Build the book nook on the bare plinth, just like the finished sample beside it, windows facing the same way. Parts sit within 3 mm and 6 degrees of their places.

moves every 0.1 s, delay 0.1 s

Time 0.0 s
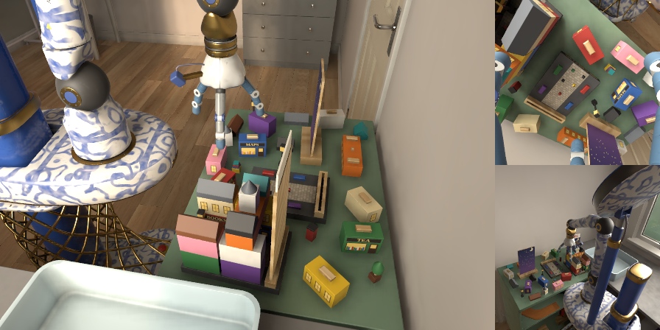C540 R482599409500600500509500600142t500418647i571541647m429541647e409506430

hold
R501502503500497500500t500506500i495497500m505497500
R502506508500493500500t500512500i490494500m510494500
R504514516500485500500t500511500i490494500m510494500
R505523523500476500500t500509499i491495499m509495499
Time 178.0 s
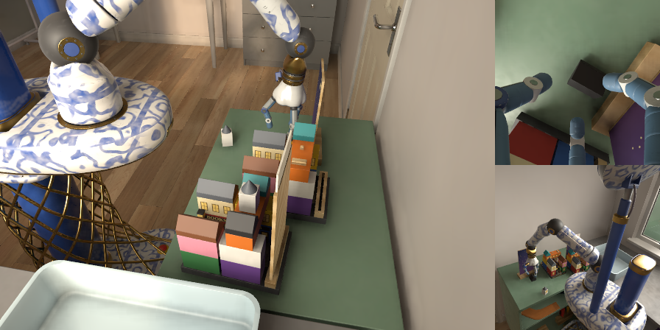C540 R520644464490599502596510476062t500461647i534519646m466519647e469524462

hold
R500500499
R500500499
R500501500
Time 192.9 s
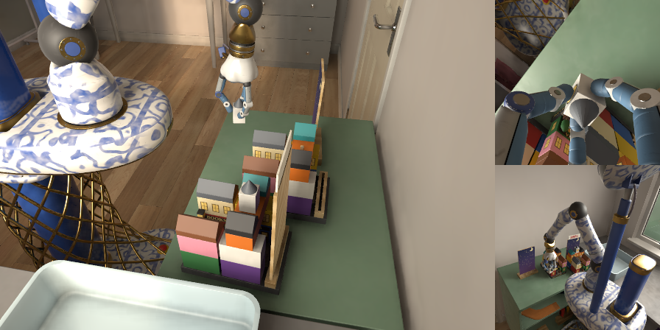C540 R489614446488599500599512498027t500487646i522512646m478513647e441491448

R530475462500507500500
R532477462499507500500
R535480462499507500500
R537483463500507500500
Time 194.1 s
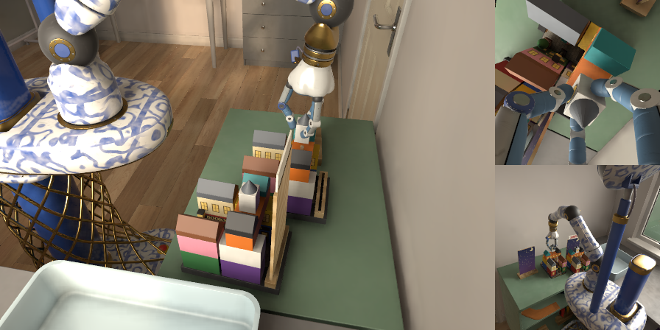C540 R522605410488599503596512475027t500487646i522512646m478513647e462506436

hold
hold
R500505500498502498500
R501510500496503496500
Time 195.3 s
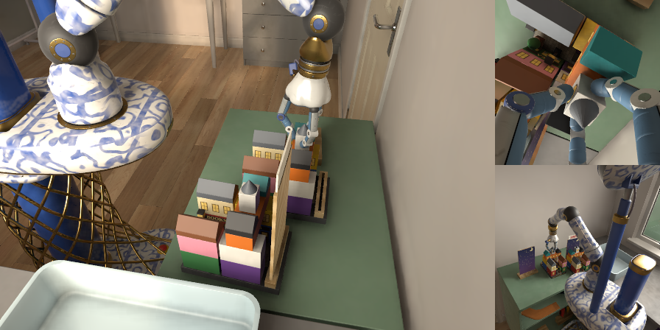C540 R522611410492600499596508473027t500487646i522512646m478513647e463507438

Rt500500501i499500500m501499499
Rt500500501i499500500m500499500
Rt500500499i500501500m500501500
Rt500499499i501501500m500501500
Rt500498499i501501500m499501500
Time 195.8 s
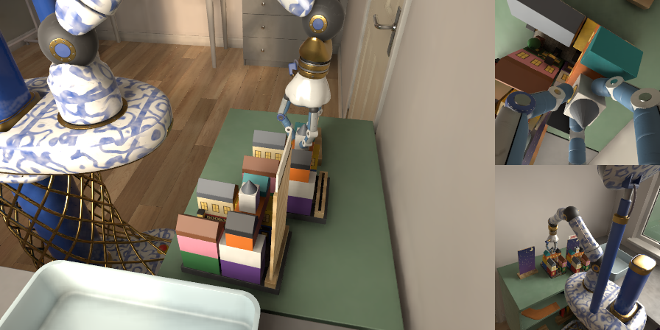C540 R522611410492600499596508473029t500486646i523513647m477514647e463507438

Rt500497500i502501500m498502500
Rt500492501i505503500m495503500
Rt500484501i509505500m491505500
Rt500485501m493504500
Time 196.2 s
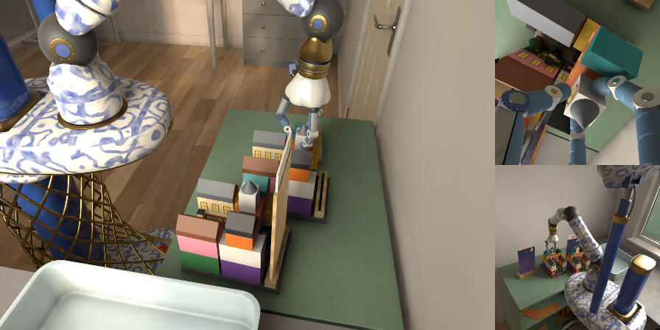C540 R522611410492600499596508473038t500480647i526515647m473516647e463507438

Rt500490500i504502500m497501500
Ri499500500m501499500
Ri497499500m503498500
hold
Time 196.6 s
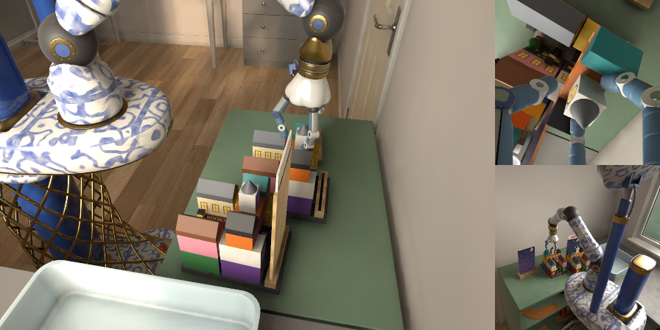C540 R522611410492600499596508473053t500467647i530518647m470517647e463507438

hold
hold
hold
R500494500t500506500i495497500m506497500
R500486499
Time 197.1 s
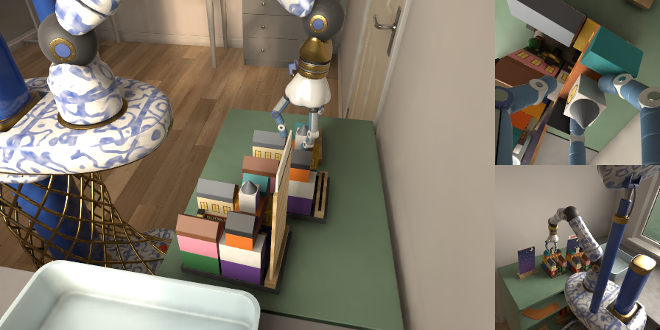C540 R522609410492600499596508473045t500470647i527516647m474515647e462506438

R500475500500501500500t500506500i495497500m506497500
R501466503500503500500t500505500i495497500m504497500e489489505
R504461513500509499500t500504498i495497498m506496497e488490510
R508462524500517499500t500511496i487492495m514492494e490492512
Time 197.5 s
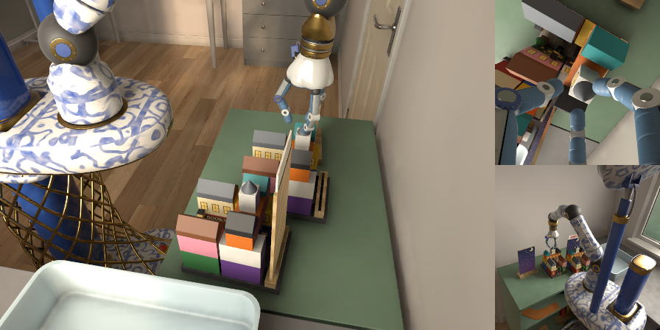C540 R523597413493600500594507467033t500476646i522513646m479512647e458502440

R512467535500525499500t500501500i499499500m500501500
R515473543500531499500t500498502m496502502
R516480548499535499500t500495502
R517486551499537498500
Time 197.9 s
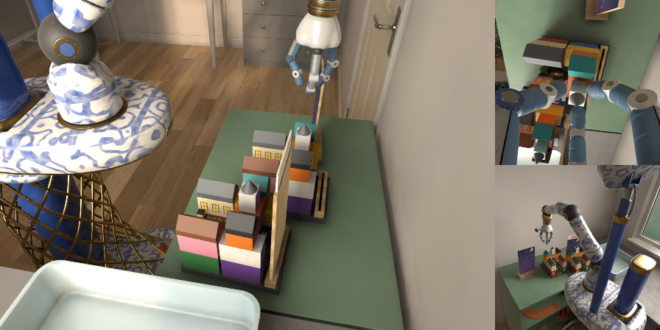C540 R529585430495600502571505430030t500477647i520511646m480511646e456501448

R517492552499538498500
R518496552499538498500
R518501552499538498500
R517505551499538499500
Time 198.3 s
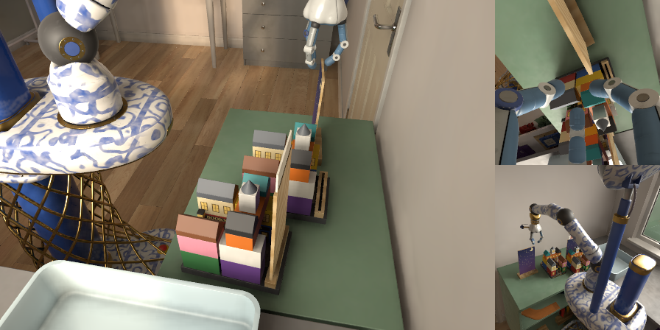C540 R538583455499600501517501401031t500476646i520512646m479511647e458507459

R515511545499533499500
R512516535499526499500
R507516521499516499500
R503512510500507499500
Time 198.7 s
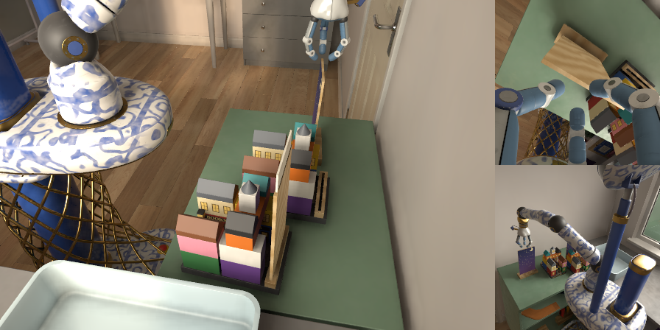C540 R543589468500600499485499401031t500476646i520512646m479511647e462516467

R501506503
R500502500500501500500
hold
hold
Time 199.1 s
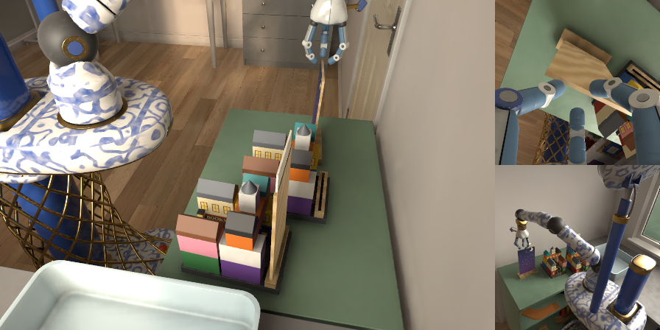C540 R543590468500600499483499401031t500476646i520512646m479511647e462517467

Rt500487500i501501500m499501500
Rt500480502
Rt500479501
Rt500479499
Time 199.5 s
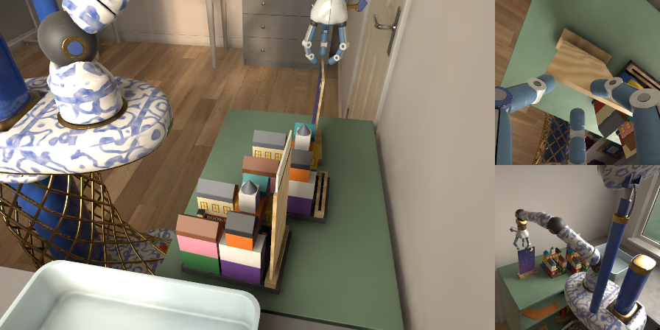C540 R543590468500600499483499401047t500455648i521512646m479512647e462517467

hold
Rt500492499
hold
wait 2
R499509500
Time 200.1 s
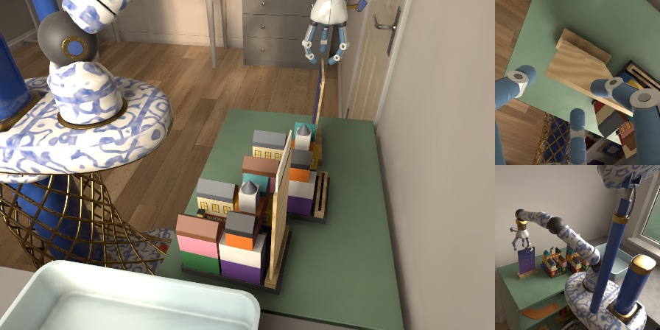C540 R543590468500600499483499401054t500444647i521512646m478512647e462517467

R499519501e501506506
R499526501e503509507
R499526501501499500500e503508505
R499519499
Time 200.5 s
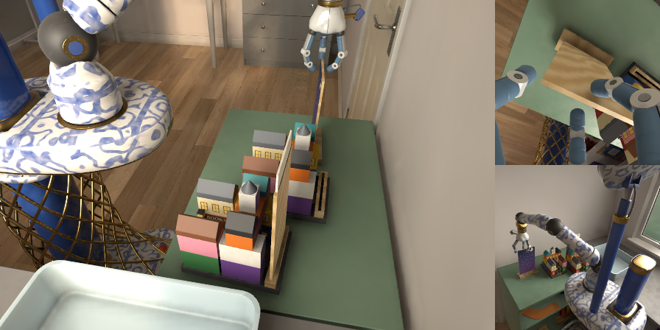C540 R543599468500600499483499401054t500444647i521512646m478512647e463520469

R500510499500500500500
R500504500
hold
hold
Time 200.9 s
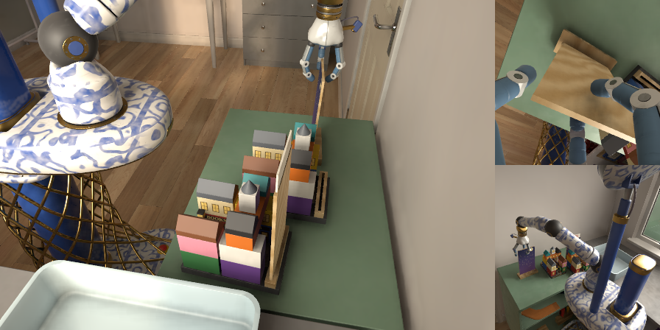C540 R543603468500600500484500401054t500444647i521512646m478512647e463521470

hold
Rt500509500i493496501m508496501
hold
Ri492495500m508495500
Rt500503500i490494498m511494497
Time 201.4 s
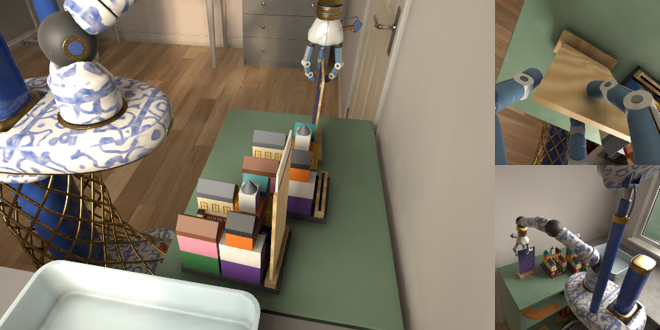C540 R543603468500600500484500401037t500452647i514508647m486508647e463521470

Rt500503500i489494497m511493497
Ri491495497m508495497
Ri490495496m508495497
Rt500503500i487493494m513494494
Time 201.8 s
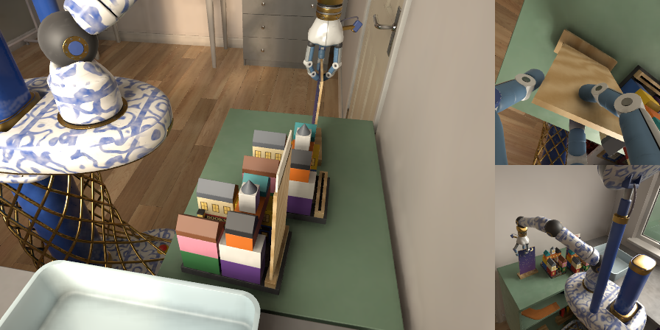C540 R543603468500600500484500401029t500452647i509504647m491504647e463521470

Ri486493492m515494492
Rt500504499i484493490m517494490
Rt500506499i483495490m517496490
Rt500508498i482496490m518497490
R500499500
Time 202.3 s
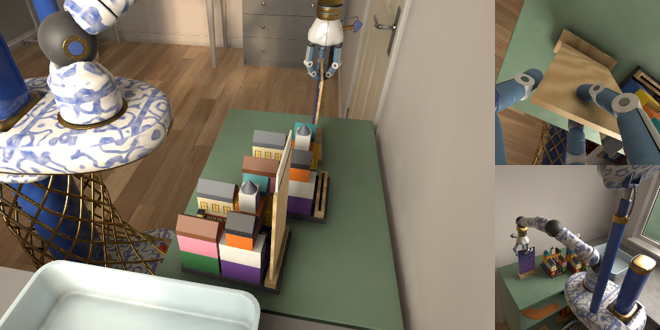C540 R543603468500600500484500401027t500452646i508503646m492503646e463521470

R500498500
R499495500
R499490500
R499485500
R500480500
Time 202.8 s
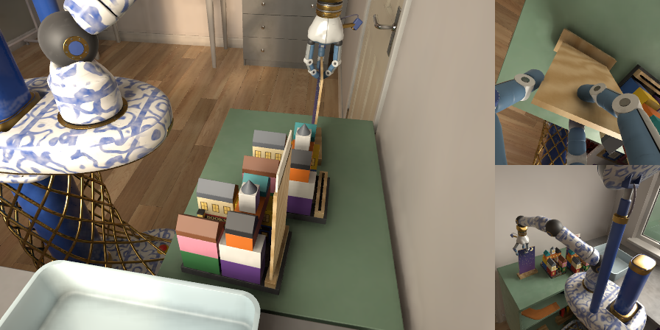C540 R542599468500600500484500401027t500453646i508504647m492503646e463519469

R501474499
R503469494
R506468488
R510471479500501500500
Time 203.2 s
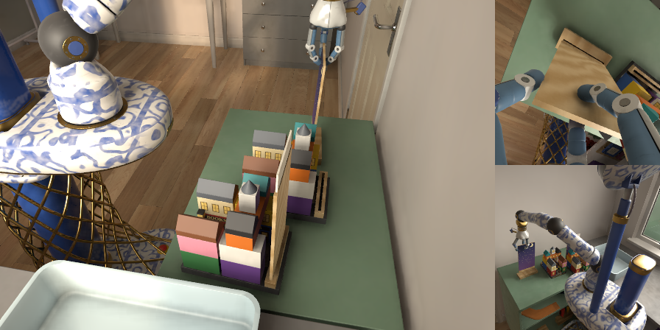C540 R544587466500600500484500401027t500453646i508504647m492504646e462517466

R513475470500502500500
R512482463
R510489458500502501500
R507495457500502500500
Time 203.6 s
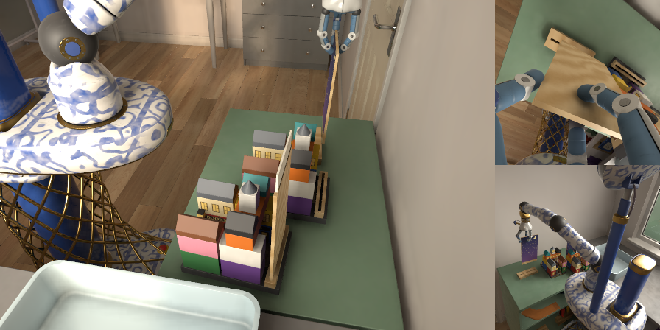C540 R548579451500600500481500402027t500453646i508504647m492504646e467517457

R504499456500502500500
R499503456500502500500
R496506456499502500500
R492508458499502500500
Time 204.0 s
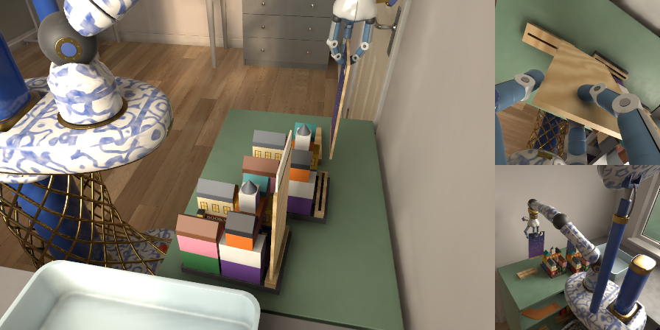C540 R548580432500600500478500402027t500453646i508504647m492504646e469516449

R489510460499502500500e497493492
R487513464500502500500e496494495
R487516470
R488516477499501500500
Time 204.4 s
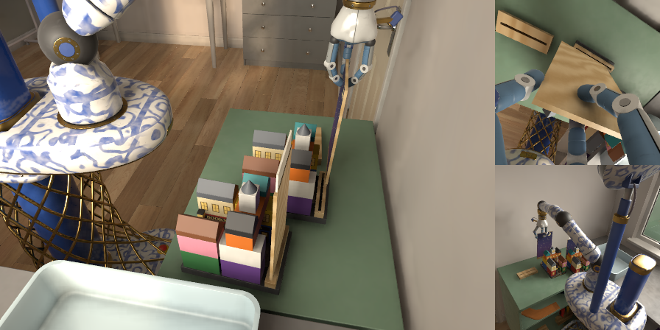C540 R543586417500600500476500403027t500453646i508504647m492504646e467514446

R491514485499501500500
R495511492
R497508497
R499504499
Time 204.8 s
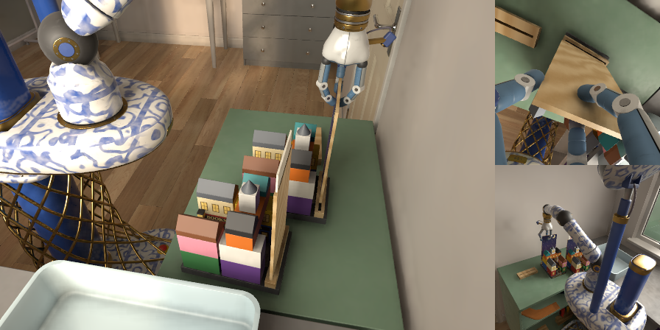C540 R540591412500600500475500403027t500453646i508504647m492504646e467513445

hold
hold
hold
hold
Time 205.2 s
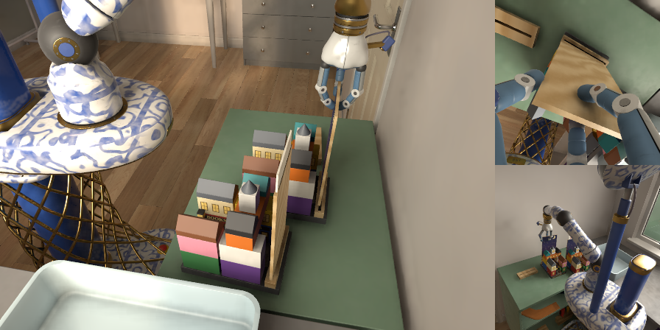C540 R540592412500600499475499403027t500453646i508504647m492504646e467513445

R501500500499500500500
R501501500
R501501501
R500501501499499500500
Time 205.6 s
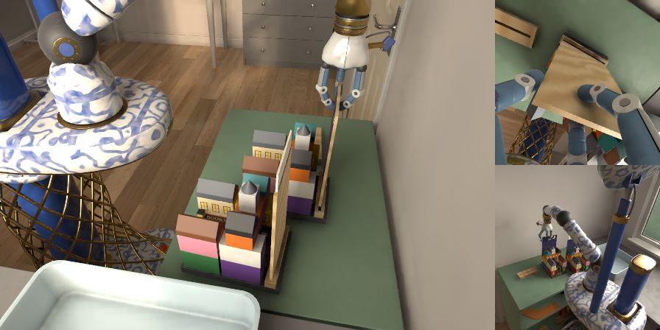C540 R540592412500600499475499403027t500453646i508504647m492504646e467514446

R500502500
R501502500
R501503500499500500500
R501503500
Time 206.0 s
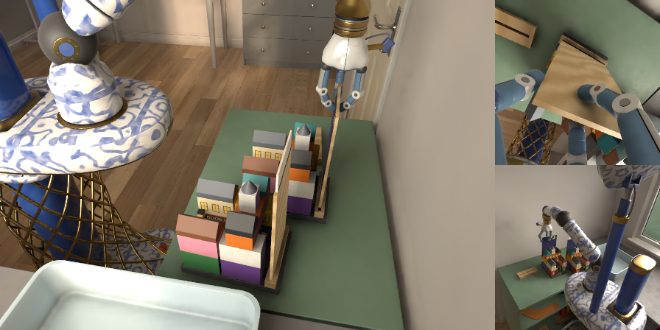C540 R541593413499600497476497403027t500453646i508504647m492504646e468514446

hold
R500500500
hold
hold
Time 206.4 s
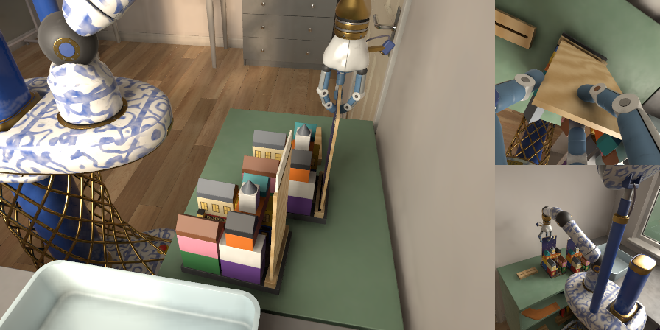C540 R541594413499600497476497403027t500453646i508504647m492504646e468514446

R499500500
hold
R499500500
R499500501
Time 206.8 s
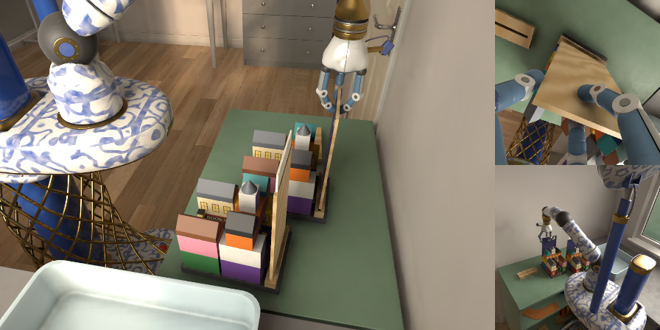C540 R541594413500600497476497403027t500453646i508504647m492504646e468514446

R498501501
hold
R499502500
R500503500
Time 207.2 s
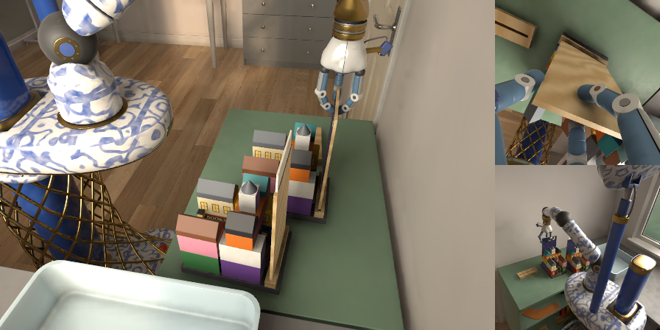C540 R540595413500600497476497403027t500453646i508504647m492504646e468514447

hold
hold
R500498500
R499494500
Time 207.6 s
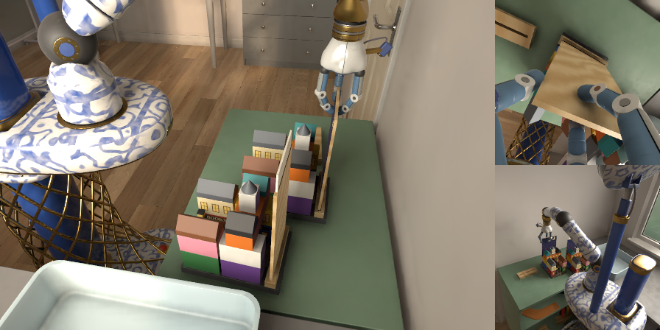C540 R540594413500600497476497403027t500453646i508504647m492504646e468514447

hold
R500497499
hold
hold
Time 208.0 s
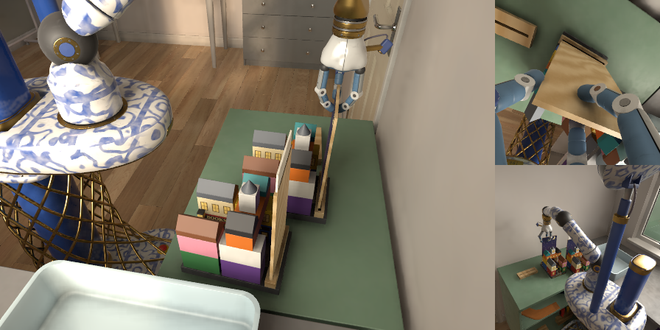C540 R540594413499600497476497403027t500453646i508504647m492504646e467514447

R500500500
hold
hold
R500500500
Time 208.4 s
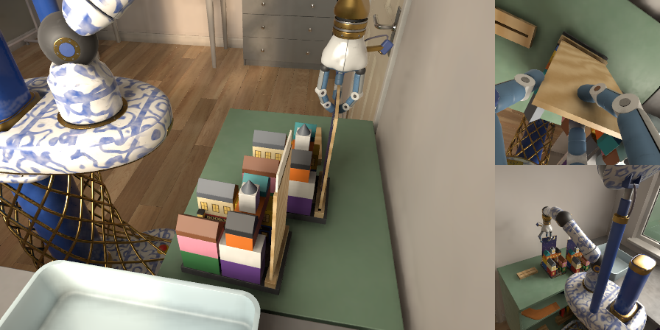C540 R540594413499600497476497403027t500453646i508504647m492504646e468514447

R500501500
hold
R500501500
R500500500
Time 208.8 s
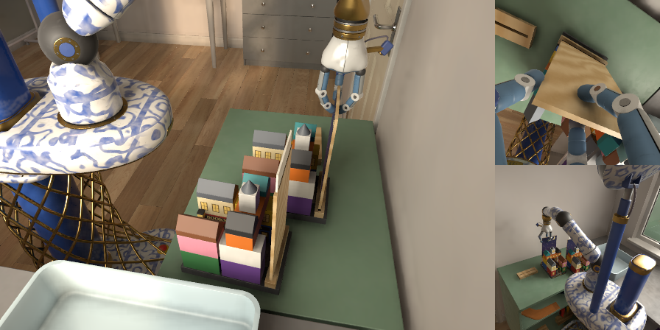C540 R540594413500600497476497403027t500453646i508504647m492504646e468514447

hold
hold
R500496500
R500493500
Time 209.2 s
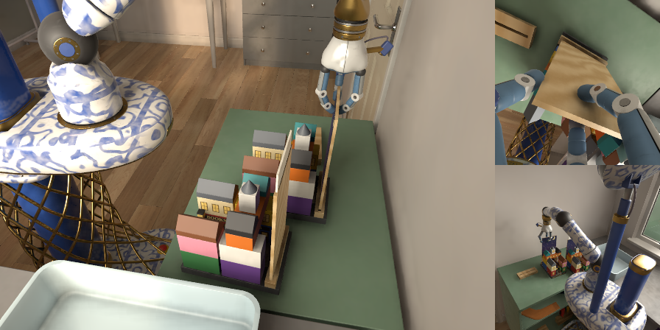C540 R540593413499600497476497403027t500453646i508504647m492504646e468514447

hold
hold
hold
hold
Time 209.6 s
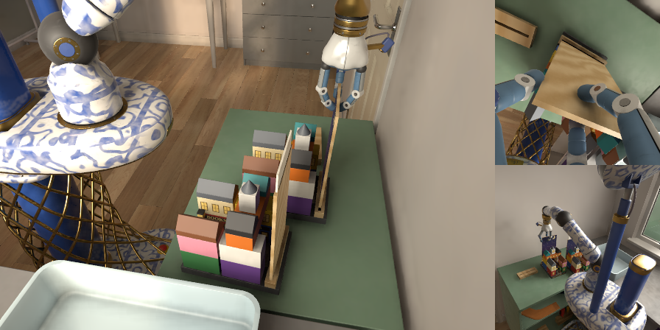C540 R540593413499600497476497403027t500453646i508504647m492504646e467514446

R500500500
hold
R500501500
hold
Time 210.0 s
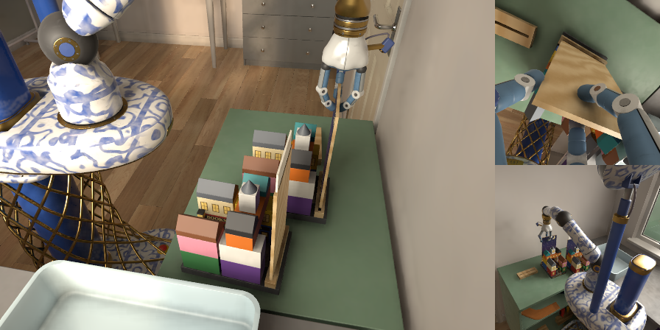C540 R541593413499600497476497403027t500453646i508504647m492504646e468514446

R499501500
R500501500499500500500
R500500500
hold
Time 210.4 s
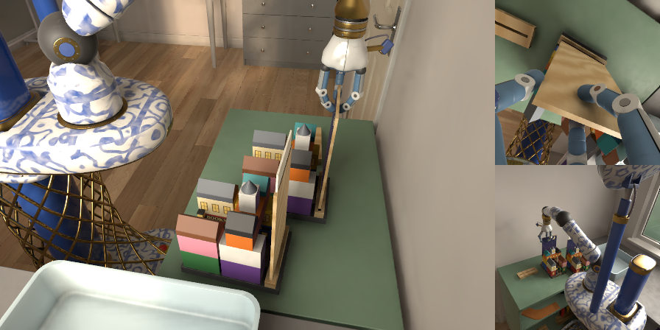C540 R541594413500600496476496403027t500453646i508504647m492504646e468514447

hold
hold
R500500500
hold
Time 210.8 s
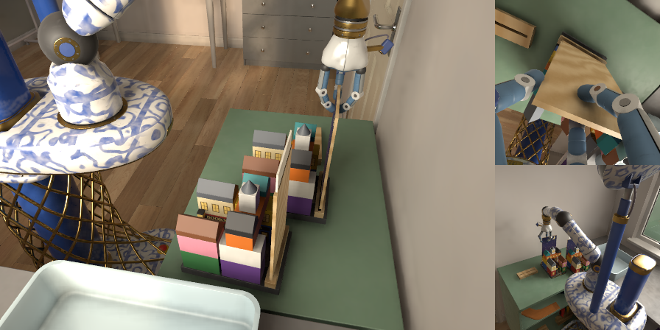C540 R541594413499600496476496403027t500453646i508504647m492504646e468514447

R499500500
R499500500
R499501500
R500502499
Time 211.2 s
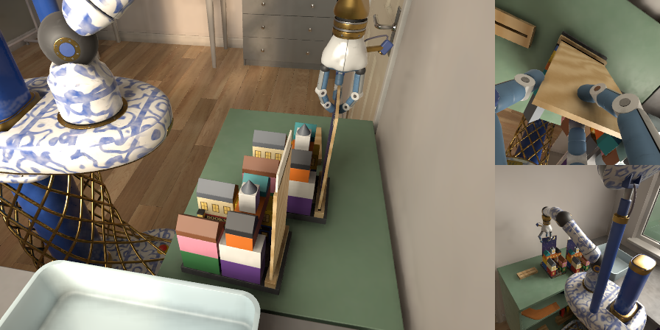C540 R540594413500600496476496403027t500453646i508504647m492504646e468514447

R500503500
hold
hold
hold
